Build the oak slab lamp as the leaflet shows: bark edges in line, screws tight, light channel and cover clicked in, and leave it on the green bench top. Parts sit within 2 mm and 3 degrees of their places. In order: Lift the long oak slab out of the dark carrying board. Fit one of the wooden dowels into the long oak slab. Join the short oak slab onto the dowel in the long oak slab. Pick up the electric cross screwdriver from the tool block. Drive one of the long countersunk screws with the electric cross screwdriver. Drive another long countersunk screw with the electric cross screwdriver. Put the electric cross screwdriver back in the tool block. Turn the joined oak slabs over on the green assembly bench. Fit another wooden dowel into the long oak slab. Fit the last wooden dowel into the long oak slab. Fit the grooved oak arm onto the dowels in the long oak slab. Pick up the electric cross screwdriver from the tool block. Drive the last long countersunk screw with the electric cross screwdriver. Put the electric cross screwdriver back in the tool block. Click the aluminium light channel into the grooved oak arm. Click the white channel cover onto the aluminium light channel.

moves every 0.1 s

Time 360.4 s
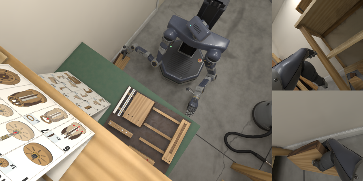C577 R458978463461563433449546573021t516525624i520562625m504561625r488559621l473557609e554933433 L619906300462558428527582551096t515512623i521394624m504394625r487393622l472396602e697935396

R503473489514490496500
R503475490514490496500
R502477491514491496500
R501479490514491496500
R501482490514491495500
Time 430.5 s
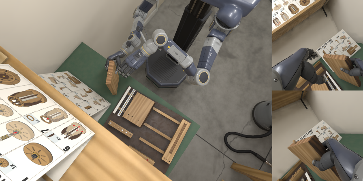C577 R464760343490532406401493508022t515526625i521563625m504562626r486561622l472559609e508776460 L489723335465592482570538561076t515497625i521408625m504405625r488406621l473405607e585723324

L510519494493500510500t500488500i500512500m500512500r500512500l500512503
L512525493492500513500t500489500i500513500m500512500r500512500l500509501
L514531491491499514500t500495500i500506500m500505500r500505500l500506500e537540504
L514536489492498514500t500497500i500505500m500505500r500505500e541542509
L514539486493498513500t500502500i501500500m500501500r500504500e542545517
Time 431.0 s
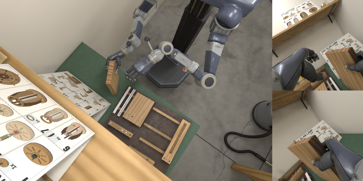C577 R464760343490532406401493508022t515526625i521563625m504562626r486561622l472559609e508776460 L495737330446578469557561554050t515485625i521421625m504420625r488419622l473420609e603743325

L515543485494497512500t500489499i500507500m500503500l500501500e541545524
L517545485495495510500t500498500i500501500e537542529
L518546485496493507500t500486498i499508499m500504499e531537532
L519545487496492505500t500503500i500498500m500501500e526532534
L522545489495490503500e523528535
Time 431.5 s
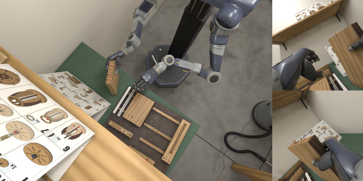C577 R464760343490532406401493508022t515526625i521563625m504562626r486561622l472559609e508776460 L503761321438565456541574553035t515476624i521427625m504424625r488423622l472421609e622764341

L525544492493489502500e519523534
L527542495491488501500e516517530
L528540498491488500500e512512524
L527537500490488499500e507508517
L523535499490489499500
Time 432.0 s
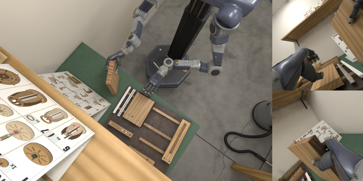C577 R464760343490532406401493508022t515526625i521563625m504562626r486561622l472559609e508776460 L517784318449556435529583548044t515483624i521423625m504423625r488423622l472421609e630773356

Rm500490495l500499500 L518533498492491499500
L511529496495494499500
L505524495497497499500
L501517496
L500511497
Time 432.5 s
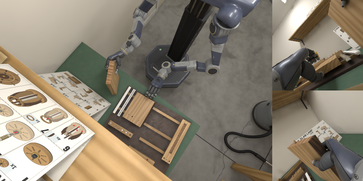C577 R464760343490532406401493508022t515526625i521563625m504562625r486561622l471560609e508776460 L522798316456550426526587543044t515483624i521423625m504423625r488423622l472421609e628775359

L500506499
hold
hold
L501499500
L499501497
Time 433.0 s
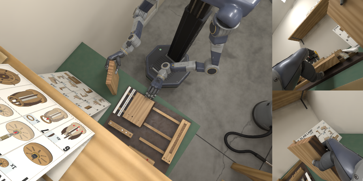C577 R464760343490532406401493508022t515526625i521563625m504562625r486561622l471560609e508776460 L522800315456550426526587543044t515483624i521423625m504423625r488423622l472421609e627775359

L497502494
L495504491500499500500
L494505489
L494504489
L495501489
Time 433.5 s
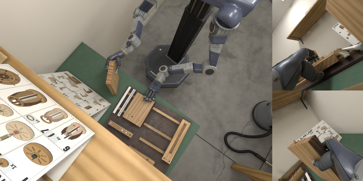C577 R464760343490532406401493508022t515526625i521563625m504562625r486561622l471560609e508776460 L519803309457550425525586543044t515483624i521423625m504423625r488423622l472421609e623775358

L495500491
L495500492
Rl501497499 L496500493
L498500493
Lt499501500
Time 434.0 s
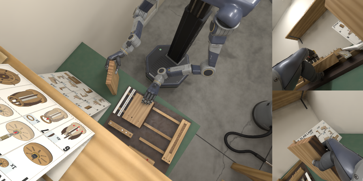C577 R464760343490532406401493508022t515525625i521563625m504562625r486561622l472559609e508776460 L516803306457550425525586544044t516483624i521423625m504423625r488423622l472421609e620774356

hold
hold
Li500503500m500503500r500503500l500504500
Li500505500m500504500r500505500l500506500
Lm500505500r500505500l500506500
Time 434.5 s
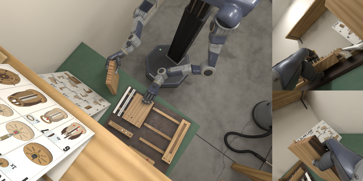C577 R464760343490532406401493508022t515525625i521563625m504562625r486561622l472559609e508776460 L516803306457550425525586544041t516483624i521427625m504426625r488427622l472425609e620774356

Li500505500m500504500r500505500l500506500
Li500505500m500504500r500505500l500505500
Lm500504500r500505500l500505500
Lt499501500i500505500m500504500r500505500l500505500
Li500505500m500504500r500505500l500505500
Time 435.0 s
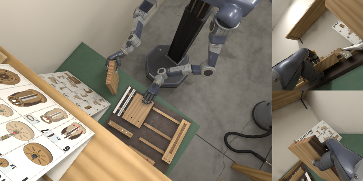C577 R464760343490532406401493508022t515525625i521563625m504562625r486561622l472559609e508776460 L516803306457550425525586544034t516482624i521433625m504433625r488434622l472433609e620774356

Li500505500m500504500r500505500l500505500
Li500499500m500504500r500505500l500505500
Lt499499500i500501499m499500500l500503500
Lt500483498i500509498m500503499r500502499
L501500500t502466491i499518494m500507497r500504498
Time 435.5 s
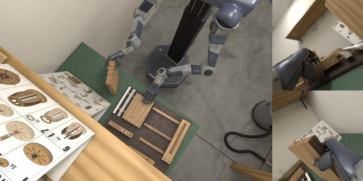C577 R464760343490532406401493508022t515525625i521563625m504562625r486561622l472559609e508776460 L516803305457550425525586543032t516482624i521436625m504435625r488437622l472438609e620774355

Lt504453482i499524491m501512495r500507498
Lr501506498
L500498499i499526490m501515494r501507498l500501500
L500497499i498526489r501508497
L499492498503500499500
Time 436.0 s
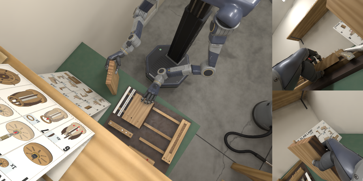C577 R464760343490532406401493508022t515525625i521563625m504562625r486561622l472559609e508776460 L517801305456548424524588542027t518479624i531437625m505436625r488438622l472439609e620774355

L497487497504501498500
L495479495504501497500i488526489
L494472493504501497500
L494469490505500497500t503458482i489526488
L494468487507500496500
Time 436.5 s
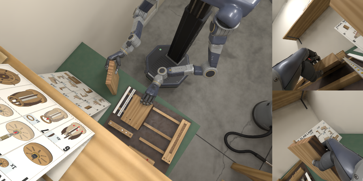C577 R464760343490532406401493508022t515525625i521563625m504562625r486561622l472559609e508776460 L513789301459556429528583549023t514477623i523440625m505439624r488439621l472439609e621773353

L493470486509500494500t506458482i494524489m500509496
L493472485510500494500t507458482i498522490
L492475485512500493500
L491477484514500492500i504521491
L490480483514500491500e480475469
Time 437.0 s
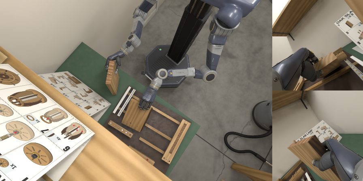C577 R464760343490532406401493508022t515525625i521563625m504562625r486561622l472559609e508776460 L509777292468576444538565566022t516476624i519439625m505439624r488440621l472439609e616767344

L490482483514500491500e479472470
L490486485514500493500i499524489e480473476
L491489487512500494500e482476481
L494492490508500495500
L497494493505500497500t503460482i503523490
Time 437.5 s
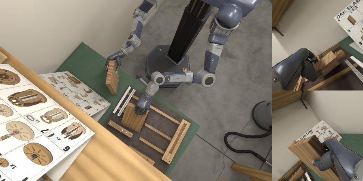C577 R464760343490532406401493508022t515525625i521563625m504562625r486561622l472559609e508776460 L504771285478589460545546577022t517476624i516439625m504439624r488442620l472439609e606754332

L500497496503500499500
Rm501491496r501496499l500499500
Lt502459482r500502500
hold
hold
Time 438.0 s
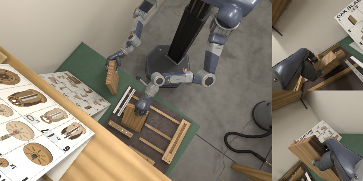C577 R464760343490532406401493508022t515526625i521563625m504562625r487561622l471559609e508776460 L504771284478590462546544577022t517476624i516439625m504439624r488441621l472439609e605753331

Lt502460482i504524490m500508497r500504499
hold
hold
hold
hold
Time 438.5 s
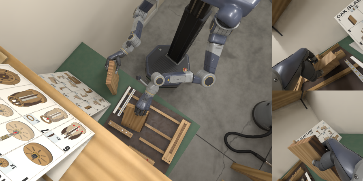C577 R464760343490532406401493508022t515526625i521563625m504562625r487561622l471559609e508776460 L504771284478590462546544577022t516476624i516439625m504439624r487441621l472439609e605753331

L501500500t500476493i503515495m501504499r500502499
Lt500498500i500501500m500501500r500501500
Lt500501500i499499500m500499500r500499500l500498500
Rl501497499 L501500500t500502500i499497500m500497500r500497500l500497500
Lt500502499i499496500m500496500r500495500l500495500
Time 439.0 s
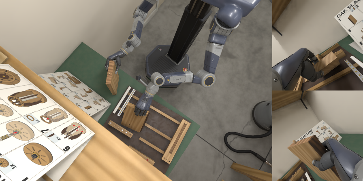C577 R464760343490532406401493508022t515526625i521563625m504562625r487561622l471559609e508776460 L504771284478590462545544577028t516480624i516437625m504437624r487440621l472437609e605753331

Lt499503499i500492500m500492500r500489500l500490500
Lt499501500i501493500m500493501r500489501l500489500
Lt498498500i503494500m500494501
L501500500t498495500
L500502499t498493500i503499500
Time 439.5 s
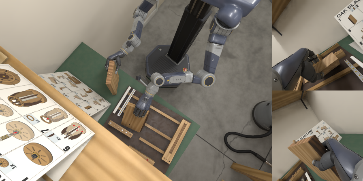C577 R464760343490532406401493508022t515525625i521563625m504562625r487561622l472559609e508776460 L504772284478590462545544578039t515483624i518428625m503429625r487428622l472426609e605753331

L499506496t498493500i503499500
L498510494t499494500m501499500l501500500
L497512493t500495500
L497512492t500495500
L498511493
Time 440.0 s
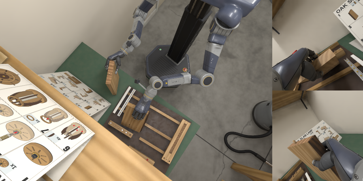C577 R464760343490532406401493508022t515525625i521563625m504562625r487561622l472559609e508776460 L502778280478590462546544578035t514478625i521428625m504428625r487428622l473426609e604753332

L499508495
L499504497t501497500
hold
L501499500t501498500
hold
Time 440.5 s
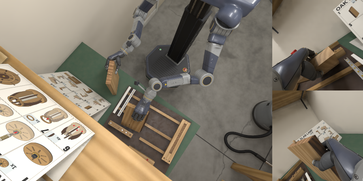C577 R464760343490532406401493508022t515525625i521563625m504562625r487561622l472559609e508776460 L502779279478590462545544578034t515477625i521428625m504428625r487428622l473426609e603754332

Lt500499499
Lt500499499
hold
hold
Lt500499500i500503501m500504501r500505500l500505500
hold
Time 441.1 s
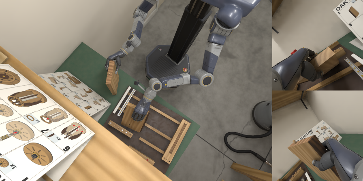C577 R464760343490532406401493508022t515525625i521563625m504562625r487561622l472559609e508776460 L502780279478590462545544577035t515479624i521428625m504429625r487429622l473427609e603754332

Lt500499500i500504500m500504500r500505500l500505500
Lt500499500i500506500m500506500r500505500l500505500
Li500506500m500506500r500505500l500505500
Lt500499500i500505500r500505500l500505500
Li500506500m500506500r500505500l500505500
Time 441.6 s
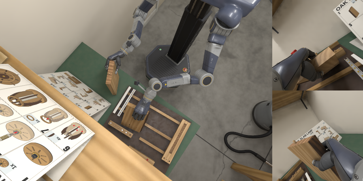C577 R464760343490532406401493508022t515525625i521563625m504562625r487561622l472559609e508776460 L502780279478590462545544577028t515479625i521436626m504437626r487437622l473435609e603754332

Li500506500m500506500r500505500l500505500
Li500501500m500503500r500505500l500505500
Lt501483497i500507497m500503498l500504500
Lt503465489i499515493m500507495
Lt505453479i499524489m500512493r501507497
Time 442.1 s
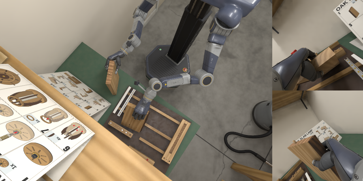C577 R464760343490532406401493508022t515525625i521563625m504562625r487561622l472559609e508776460 L502779279478590462545544577024t515478624i521438625m504439626r487442622l472442609e603754333

L501498501r501508497
L501495500t505455479i499525489m501514494l500501500
L501491500r501508497
L501485501i499526489l500501500
L501480503501499501500i495525489e498491494
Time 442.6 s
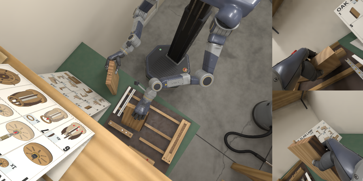C577 R464760342490532406401493508022t515525625i521563625m504562625r487561622l472559609e508776460 L502777278478590462546544578022t517476624i524439626m505440626r487442622l472443609e603753332

L502477504501498501500e497490493
L503476507503496502500t502457480i500527488r501508497
L504477510505493504500
L504479513507490506500t500458480i500528487
L505482515509489508500
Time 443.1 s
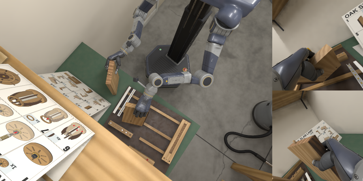C577 R464760343490532406401493508022t515525625i521563625m504562625r487561622l472559609e508776460 L503767282477592467534539585021t519475624i521437626m505440626r487444622l472443609e601750330

L506483515510488509500
L506483514511489509500t499457480i497527488r502508497
L506482513511490510500
L506481512512491511500e496498500
L505482511512492511500e497498500
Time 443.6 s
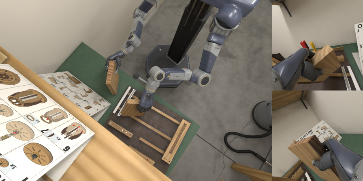C577 R464760343490532406401493508022t515525625i521563625m504562625r487561622l472559609e508776460 L505759290465592481510524597021t518475624i520438626m505440626r487444622l472443609e598751332

L505481510512493511500e497499500
L505482510513494511500e497500501
L505482509513494512500t498457480r501508496e498501501
L505483508514495512500
L505483508514496511500
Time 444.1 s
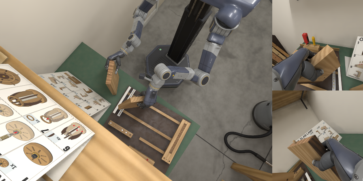C577 R464760343490532406401493508022t515525625i521563625m504562625r487561622l472559609e508777460 L506750295447585498496500600021t517475624i520438626m505440626r487443622l472443609e597752332

L505482508514496511500
L504483508514496512500
L504484507514496512500
L503484507514496511500
L503484507514497511500
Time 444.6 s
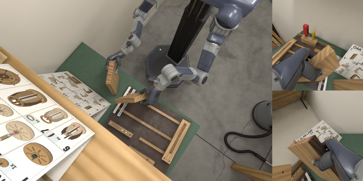C577 R464760343490532406401493508022t515525625i521563625m504562625r487561622l472559609e508776460 L507742299430570514491472596021t516475624i520438626m505440626r487443622l472443609e595753334

L503484508515497512500e500500501
L503485508515497512500t498457481r501508497
L503485507515497511500
L502486508515498511500
L501486509515498511500
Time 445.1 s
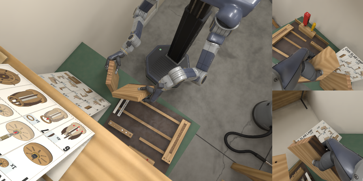C577 R464760343490532406401493508022t515525625i521563625m504562625r487561622l472559609e508776460 L507734303417549526495446584022t515476624i520439626m505440625r487443622l472443609e594754335

L501486509516498511500
L500486509516497510500
L500487510516497510500
L499488511516498510500
L499489511516497510500
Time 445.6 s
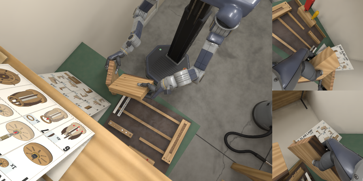C577 R464760343490532406401493508022t515525625i521563625m504562625r487561622l472559609e508776460 L506726308408524532503423564022t514476624i520439626m505440625r487442622l472443609e592756338

L498489512516497510500
L497490514516497510500e497506507
L495491516516496509500
L494492517517496508500
L492493519517495507500
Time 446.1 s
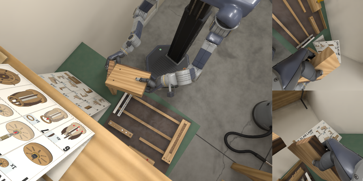C577 R464760343490532406401493508022t515525625i521563625m504562625r487561622l472559609e508776460 L503721315404499529513409539022t514476624i520439626m505440625r487442622l472443609e589759343

L490496522516494507500
Rl502498500 L488497526516492506500
L487500528515492505500
L486502527513492504500
L488502523510493503500
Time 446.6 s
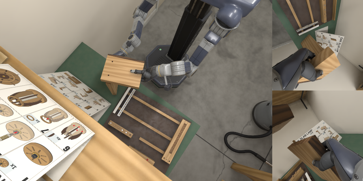C577 R464760343490532406401493508022t515526625i521563625m504562625r487561622l472559609e508776460 L495721327402484512517403514022t514476624i520439626m505440625r487442622l472443609e585765352

L492501518507495502500
L496501511504497501500
L499500505
L501498502500499501500
hold
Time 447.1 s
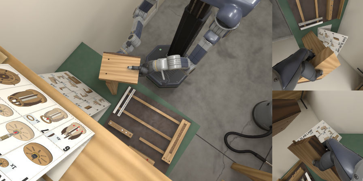C577 R464760343490532406401493508022t515526625i521563625m504562625r487561622l472559609e508776460 L492722332402483506517402508022t514476624i520439626m505440625r487442622l472443609e584766356

hold
hold
L501501500
L501505500500500500500
Rt502537485r501495498l500497499 L501509501499500498500
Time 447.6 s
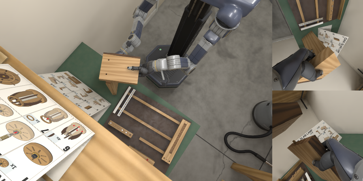C577 R464760343490532406401493508022t515526625i521563625m504562625r487561622l472559609e508776460 L492724332401484505516402509022t514476624i520439626m505440625r487442622l472443609e585767356

L502512502499501497500
L502512501500501498500t500456480i500525488m500513494r502510496
L502510501500500499500
L501508501
L501507501
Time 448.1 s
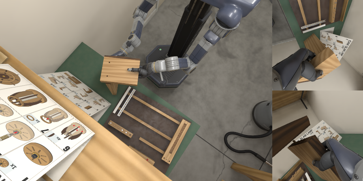C577 R464760343490532406401493508022t515525625i521563625m504562625r487561622l472559609e508776460 L492731332401488506512401509022t514476624i521439625m504440625r488442622l472443609e586769358

L502504501e505502499
L502502501
hold
Li499524490m500512495
hold
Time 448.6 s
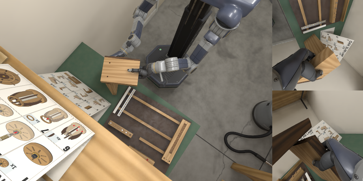C577 R464760343490532406401493508022t515525625i521563625m504562625r487561622l472559609e508776460 L492732332401488506512401509022t513476624i516439625m504440625r488443622l472443609e588770358

Lt501456480i500525489
Li504528487
hold
L502498501499500501500i497524489r501510495
L501498501498499501500
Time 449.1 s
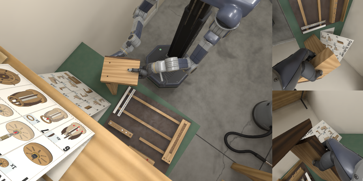C577 R464760343490532406401493508022t515525625i521563625m504562625r487561622l472559609e508776460 L492732332401489506512401511022t513476624i523439626m504440626r488441622l472443609e588770358

L501498500497498501500
L501498500496498501500t503456480i496523490r500509496l501503499
Rm500492497r500496499
hold
Lt504455480i493521491l500502500
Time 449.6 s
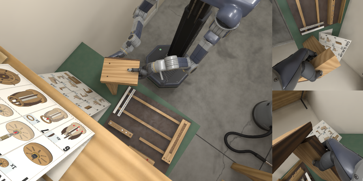C577 R464760343490532406401493508022t515526625i521563625m504562625r487561622l472559609e508776460 L492732332401489504512402515022t513477624i527440625m504440626r487441622l473443609e588770359

hold
Lt505455480i494522490
Li497525488
L502498501501500501500
L502498501503501501500
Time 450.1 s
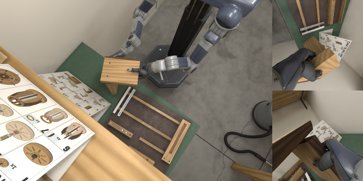C577 R464760343490532406401493508022t515526625i521563625m503562625r487561622l472559609e508776460 L492732332401489504512402514022t513477624i525439626m504440626r487442621l472444609e588770359

L502498501504501501500
L501499501505501501500
L501499501505501501500t506455480i495524489
L501498501504501501500
L502498501503501502500
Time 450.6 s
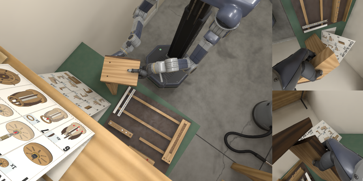C577 R464760343490532406401493508022t515526625i521563625m503562625r487561622l472559609e508776460 L492733332401489505512401505022t514476624i522438626m503440626r487442621l472444609e588770358

L502498501503501502500t506456480i497526488m501513494l501500500
hold
L501498501500500501500
hold
Ll500501499
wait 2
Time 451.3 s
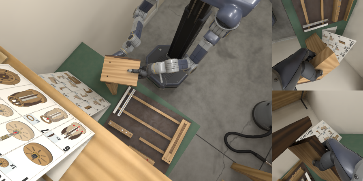C577 R464760343490532406401493508022t515526625i521563625m503562625r487561622l472559609e508776460 L492733332401488506512401504022t514476624i523438626m504440625r487442621l473445609e588770358

L502499501499499501500
L502500501
L501501502498499501500
L501501501497499501500
L502502501497499501500
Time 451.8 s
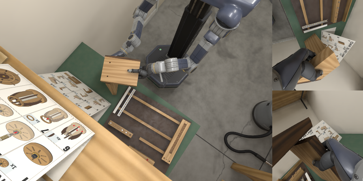C577 R464760343490532406401493508022t515526625i521563625m503562625r487561622l472559609e508776460 L492734332401488504512401507022t514476624i523438626m504440625r487442621l473445608e589771359

L502502501497499501500
L501502501
L501502501498499500500
hold
Lt506456480i497527488
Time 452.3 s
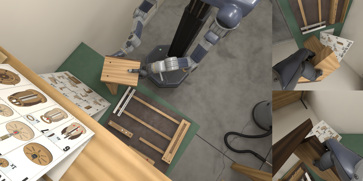C577 R464760343490532406401493508022t515526625i521563625m503562625r487561622l472559609e508776460 L492735332401487503513402512022t514476624i523438626m504440625r487442621l473444609e590772361

hold
hold
L501497500t505461484i499526489m501512495r501507497
L501494499t504464486i500524490m501511495
Rt501538485 L501492499t503466487r501506498
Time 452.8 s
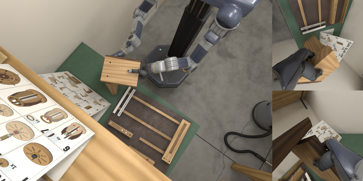C577 R464760343490532406401493508022t515526625i521563625m503562625r487561622l472559609e508776460 L492734332401488503513402512022t516476624i523437626m504440626r487443621l473445608e589771360

L501492499t502467488i497523491m501510496r501505498
Lt502467488m501509496
Lt502467489i495521491
Lt502469490i499521492l499499500
Li501520493m500509497
